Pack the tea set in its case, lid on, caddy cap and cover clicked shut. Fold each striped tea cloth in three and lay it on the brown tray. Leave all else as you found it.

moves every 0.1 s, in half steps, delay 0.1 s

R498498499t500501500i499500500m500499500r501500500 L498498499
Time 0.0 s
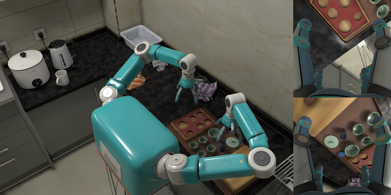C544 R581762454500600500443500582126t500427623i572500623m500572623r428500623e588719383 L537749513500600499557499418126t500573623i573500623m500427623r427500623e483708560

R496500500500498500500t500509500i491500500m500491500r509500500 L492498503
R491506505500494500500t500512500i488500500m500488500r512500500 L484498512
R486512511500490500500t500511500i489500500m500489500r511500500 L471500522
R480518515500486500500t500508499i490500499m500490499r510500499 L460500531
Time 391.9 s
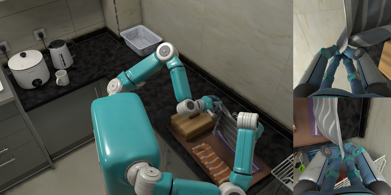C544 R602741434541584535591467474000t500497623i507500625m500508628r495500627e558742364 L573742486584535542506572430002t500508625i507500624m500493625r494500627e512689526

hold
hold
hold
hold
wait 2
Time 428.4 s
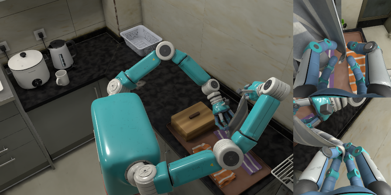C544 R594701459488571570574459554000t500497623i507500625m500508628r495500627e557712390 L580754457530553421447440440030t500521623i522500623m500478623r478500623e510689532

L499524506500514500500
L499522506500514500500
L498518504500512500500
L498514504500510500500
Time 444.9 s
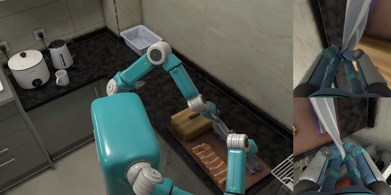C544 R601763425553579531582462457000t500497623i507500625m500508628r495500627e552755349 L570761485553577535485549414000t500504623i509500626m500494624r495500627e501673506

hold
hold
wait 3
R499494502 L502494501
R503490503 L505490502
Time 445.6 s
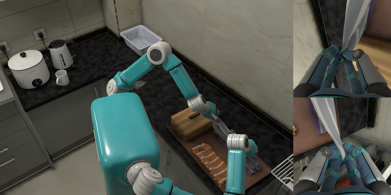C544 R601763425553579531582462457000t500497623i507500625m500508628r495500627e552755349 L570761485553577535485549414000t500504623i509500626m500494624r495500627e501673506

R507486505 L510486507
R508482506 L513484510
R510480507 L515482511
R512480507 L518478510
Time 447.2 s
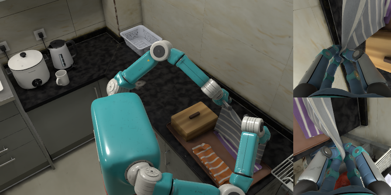C544 R614751433549582528580470448000t500497623i507500625m500508628r496500627e558745364 L586749494551579533474551418000t500504623i509500626m500494624r495500627e505677515

R498498499 L498500499
R495500498 L493502497
R489504495 L488504493
R484506491 L484506491
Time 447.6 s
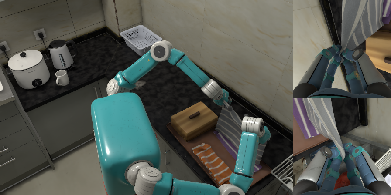C544 R614751433549582528580470448000t500497623i507500625m500508628r496500627e558745364 L585750494551579533474551418000t500504623i509500626m500494624r495500627e505677515

R481508488 L479506489
R480506487 L477504488e490488489
R477502488 L475502487
R478502486 L475502487
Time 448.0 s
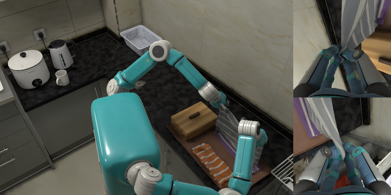C544 R610753430549582528580470448000t500497623i507500625m500508628r496500627e557747361 L581752492551579533474551418000t500504623i509500626m500494624r495500627e504676514

R478500486e494502478 L475502487
R478502486501500498500 L476502485500500500500
R479502489500496496500 L474502484499498497500
R479502489498494495500 L475504487498494495500
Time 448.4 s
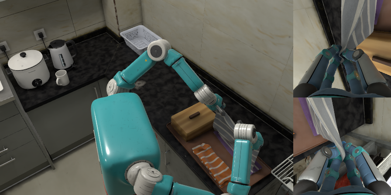C544 R605754428550582529580469449000t500497623i507500625m500508628r496500627e556748356 L576753489551579534475551418000t500504623i509500626m500494624r495500627e502673512

R481504489498492495500 L475504487496492494500
R481506489498492495500 L476504485496492494500
R481506489498492495500 L476506485496492494500
R481506489498492495500 L477506488496494494500
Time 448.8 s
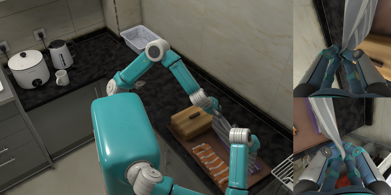C544 R601756425552580530581465454000t500497623i507500625m500508628r496500627e554750352 L571755486553578534482550415000t500504623i508500626m500494624r495500627e500671509

R481508489500494496500 L477508488497496497500
R481510488 L477510488
R485510489 L481510489
R486508492 L484508491
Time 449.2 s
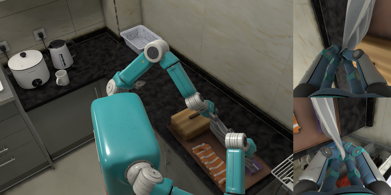C544 R598758423553579532582463457000t500497623i507500625m500508628r495500627e552753347 L566757483553577535485549414000t500504623i508500626m500494624r495500627e498670506

R487504494 L485506494
R492504494 L489502495e496496485
L495500496e497498488
R496498498 Le500500496
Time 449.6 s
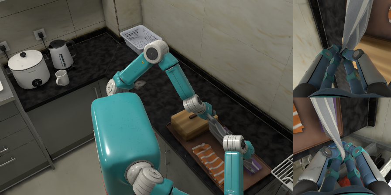C544 R596760422553579532582463457000t500497623i507500625m500508628r495500627e550754345 L564759482554577535485549414000t500504623i508500626m500494624r495500627e498670504

hold
L497496501
L497496501501498498500
hold
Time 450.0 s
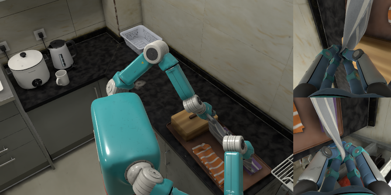C544 R595760422553579532582463457000t500497623i507500625m500508628r495500627e550754345 L564759482553577535485549414000t500504623i508500626m500494624r495500627e498670503

L498498499
hold
R496496498 L495496498
R493496497 L493496495
R490496493 L490496493
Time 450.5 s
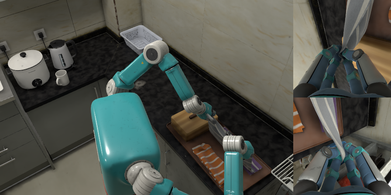C544 R595760422552579532582463457000t500497623i507500625m500508628r495500627e550754345 L564759482554577535486549414000t500504623i508500626m500494624r495500627e498670503

R486498492 L484498491
R484498493 L482498492
R484496493 L484498493e501500507
R488496493 L488498493e507504514
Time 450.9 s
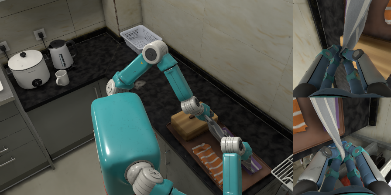C544 R593760420553579532582463457000t500497623i507500625m500508628r495500627e549755343 L561759481554577535486549414000t500504623i508500626m500494624r495500627e496669502

R492498494 L492498494e505504513
L495496498e503502508
R496496498
hold
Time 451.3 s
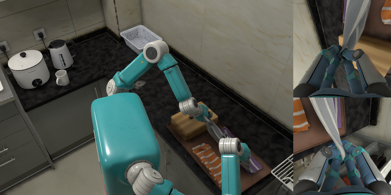C544 R591760419552579532582463457000t500497623i507500625m500508628r495500627e549755342 L559759479554577535486549414000t500504623i508500626m500494624r495500627e498670504

L498498499
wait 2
R495498498 L496498498
R491500496 L495500498
R489504495498500499500 L493506495
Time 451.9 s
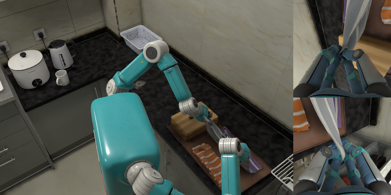C544 R591760419552579532582463457000t500497623i507500625m500508628r495500627e548755342 L559759480554577535486549414000t500504623i508500626m500494624r495500627e498670504

R491510496498498499500 L493512495497500501500
R493520497498498499500 L495520498
R496526498498496499500 L495524498497498503500
R498526499497496501500 L495526498497498503500
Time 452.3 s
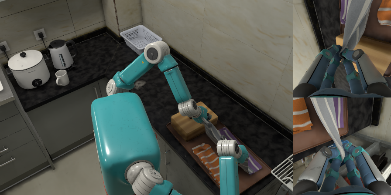C544 R589763418552579531582462458000t500497623i507500625m500508628r495500627e547756341 L558762479553578534486548413000t500504623i508500626m500494624r495500627e499671503

R498526499496498500500 L495528498497498503500
R496528498496498500500 L494528499497498503500
R496528498497496501500 L495526498
R496524498498496499500 L495524498497500501500
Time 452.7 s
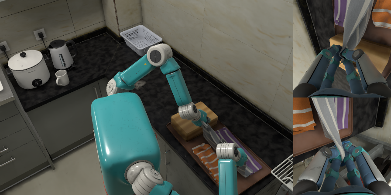C544 R589770418551581530584461461000t500497623i507500625m500508628r495500627e546759340 L557769478551580533486545412000t500504623i508500626m500494624r495500627e502674503

R498520499 L495520498497498503500
R497514501498498499500 L495514498
R497510501 L496508498
L498504499
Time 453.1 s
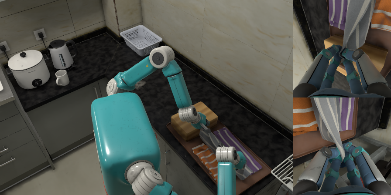C544 R589775418551581530584461463000t500497623i507500625m500508628r495500627e544761339 L556774478549581532486544411000t500504623i508500626m500494624r495500627e504677502

hold
hold
L498496499
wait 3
R502500501 L501498503
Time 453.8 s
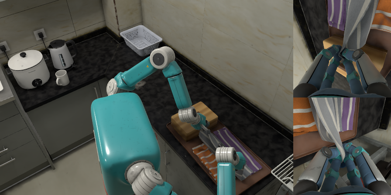C544 R589776418551581530584461463000t500497623i507500625m500508628r495500627e544762339 L556775478549581532486544411000t500504623i508500626m500494624r495500627e504677502

R505502502499498502500 L505502504
R510504507 L510506507497500501500
R514506508497500501500 L514508508497500503500
R518508510497500501500 L518508510
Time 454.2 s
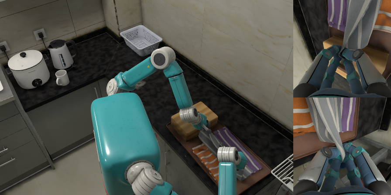C544 R590777419550582530585461464000t500497623i507500625m500508628r495500627e544762340 L558776479549582531486543411000t500504623i508500626m500494624r495500627e505678503

R520512513498500504500 L519512512499500502500e511514505
R522514514498500504500 L520514513498500504500e512514507
R524512515 L523514512
R523512517497498501500 L522514514498500504500
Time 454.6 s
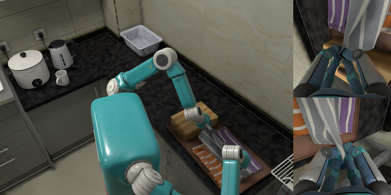C544 R595780422548583528586463464000t500497623i507500625m500508628r495500627e546763344 L563779481547583530485541410000t500504623i508500626m500494624r495500627e508681505

R524514515497498503500 L522514514498500504500i453500443
R526514516497500503500 L524514515497500503500
R524514515497500503500 L522514514497500503500
R524514515 L522514514497500503500
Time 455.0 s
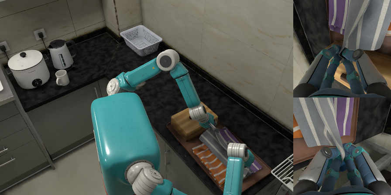C544 R601784425546585527587464466000t500497623i507500625m500508628r495500627e548763349 L568783485545585529484540410000t500504623i508500626m500494624r495500627e511685508

R524514515498498504500 L522514514498500504500
R524514515 L524514515498500504500
R524512515497500503500 L524514515497500503500
R525512513497500503500 L522514514497500503500
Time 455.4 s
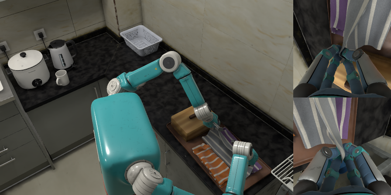C544 R607788428543586526588466467000t500497623i507500625m500508628r495500627e550763354 L574787488542586528483538409000t500504623i508500626m500494624r495500627e514690511

R522512514 L520512513498500504500
R519512512499500502500 L519512511498500504500
R517510512498500504500 L518510510
R514506508 L514506508497500501500
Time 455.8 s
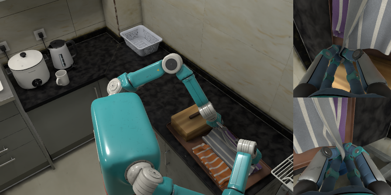C544 R612791431542588525589467467000t500497623i507500625m500508628r496500627e552763359 L579790490540588526482536408000t500504623i508500626m500494624r495500627e517695514

R512504507497500501500 L510504507
R508502506 L507504505499500502500
R505500504 L505502504
hold
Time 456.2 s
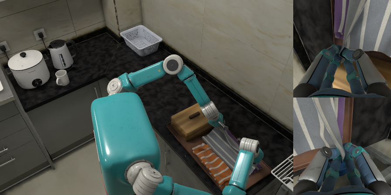C544 R615793433541588524589468467000t500497623i507500625m500508628r496500627e553763363 L581792492539588526482535408000t500504623i508500626m500494624r495500627e518698515

R500498500500498500500
hold
hold
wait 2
L498498499e504512517
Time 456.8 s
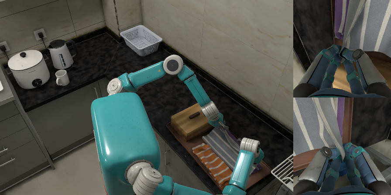C544 R615793433540588524589468468000t500497623i507500625m500508628r495500627e553763363 L581792492539588526482535408000t500504623i508500626m500494624r495500627e518698515

R498496499 Le506526536
Le508534543
Le507538544
Le506540542
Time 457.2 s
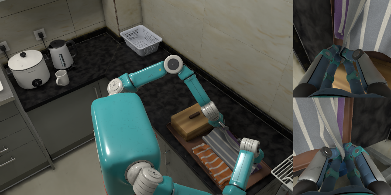C544 R615793433540588524589468468000t500497623i507500625m500508628r495500627e553763363 L581792492539588526481535408000t500504623i508500626m500494624r495500627e519703521

R496498498 L498498499e504534530
R495500498501500498500 L496500498501500498500e503518514
R493502497502500496500 L492502494502500496500e502506501
R490506493502500495500 L490506493502500495500
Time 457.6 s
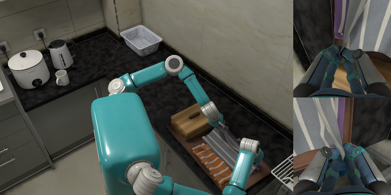C544 R615793433541588524589468468000t500497623i507500625m500508628r495500627e553763363 L581792492539588526482535408000t500504623i508500626m500494624r495500627e520709527

R486512492505500493500 L488510493505500493500
R486512492505500493500e488512473 L484512491505500493500
R484512491506500492500 L482514490506498492500
R482512490507500490500 L482514490507498490500
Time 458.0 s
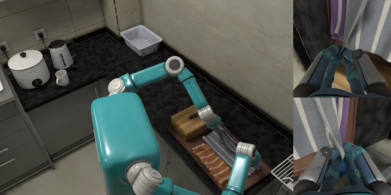C544 R613796431545585527588465467000t500497623i507500625m500508628r495500627e550766358 L579795490543586528483539409000t500504623i508500626m500494624r495500627e521710526

R481514489507500490500 L482514490507498490500
R481510489507500490500 L481512489506500492500
R479508489505500489500 L479510489507500490500
R480508487505500489500 L480508487507498490500
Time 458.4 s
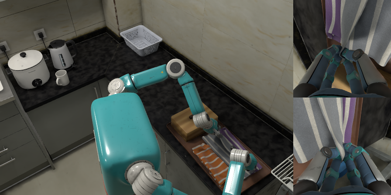C544 R609799430551580531585460465000t500497623i507500625m500508628r495500627e546770352 L575798488549581533487544411000t500504623i508500626m500494624r495500627e522711522

R480508487507500490500 L480508487507498490500
R479508489507500490500 L479508489507498490500
R479508489506500492500 L479508489507500490500
R479506489506500492500 L477508488506500492500
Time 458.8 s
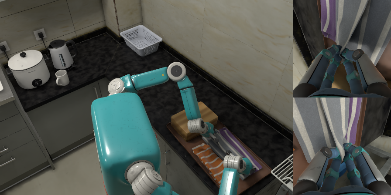C544 R605801427557575534581454463000t500497623i507500625m500508628r495500627e541774346 L571801486554575537492549413000t500504623i508500626m500494624r495500627e523712517

R479506489506500492500 L479506489506498492500
R479506489505500493500 L479504489505498493500
R481504489503500493500 L481504489505500493500
R484502491502500495500 L484504491502500495500
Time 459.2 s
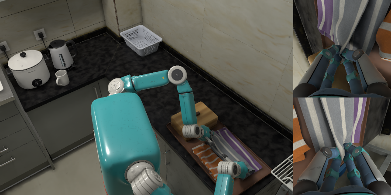C544 R600803425561570537579452461000t500497623i507500625m500508628r495500627e536778341 L567803484558570541495553415000t500504623i508500626m500494624r495500627e523714512

R487502494502500496500 L488502493502500496500
R491500496502500496500 L492502494502500496500
R493500497 L495500498
hold
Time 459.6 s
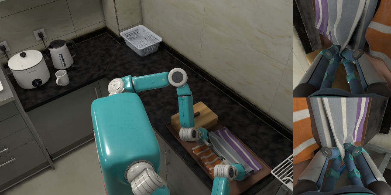C544 R598804423564567538577449461000t500497623i507500625m500508628r495500627e533779339 L564804482561568542497554416000t500504623i508500626m500494624r495500627e524715509

hold
Rt500533469i456500446r553500439 L498498499t500467468i453500444m500542449r549500442
R498498499t500526477i462500460m500454454r545500456 L496498498t500474477i459500459m500536463r542500459
Rt500506493i484500486m500475480r525500480 Lt500493492i481500484m500515487r519500483
R497496497t500489500i506500497m500505495r498500494 L496496498t500510499i504500496m500493498r490500497
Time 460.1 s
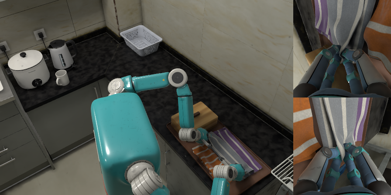C544 R598804423564567538577449461000t500497623i507500625m500508628r495500627e533780339 L564804482561567542497554416000t500504623i508500626m500494624r495500627e524715509

R496496494t500486501i510500499m500509495r484500498 L494496499t500513501i509500498m500489500r487500497
R496494489t500485502i511500500m500510495r485500495 L488494497t500515502i510500498m500488501r487500496
R495492482m500508496r485500496e495490481 L484492497
R492490479t500498500i503500500m500503500r495500499e493486475 L480488496t500502501i503500501m500497501r497500500
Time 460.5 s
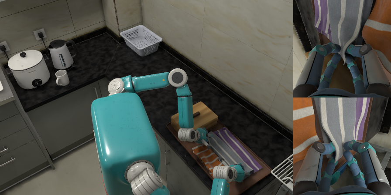C544 R597804422564567538577449461017t500484623i515500623m500514623r486500623e532779338 L562804482561567542497555416016t500515623i514500623m500486622r486500623e523715509

R491488476t500502500i499500500m500501501r500500501 L479484493t500499500i500500501r500500501
R491482476t500510496i487500495m500489497r512500497 L479480489t500493497i492500497m500510496r508500497
R487476475t500501500i499500500m500499501r500500501 L480476487t500484492i478500488m500523488r521500489
R483472475t500505498i493500497m500494498r505500498 L476470485t500500501i500500501m500499500r500500501
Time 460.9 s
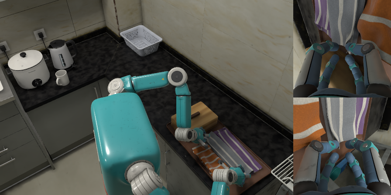C544 R595802417564567538577449461019t500484622i515500622m500516622r483500622e531776332 L558801480561567542497554416020t500517623i516500623m500484623r483500622e523713508

R479464473t500496502i505500502m500504502r497500502 L475464482t500505503e492474483
R478458475r498500502 L474458480
R475450478 L474450480m500495502
R474444480 L476444481i502500500
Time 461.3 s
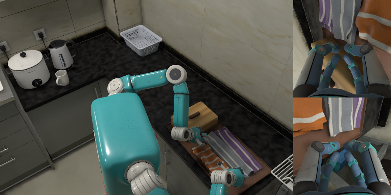C544 R591795411564567538577449461017t500485623i514500622m500515622r484500622e529772326 L553794476561567542497555416017t500516623i515500623m500485622r485500623e521707506

R475440482 L477442479
R479440484 L479440478
R480442487e504462482 L482442481
R482448490e506462487 L487448485
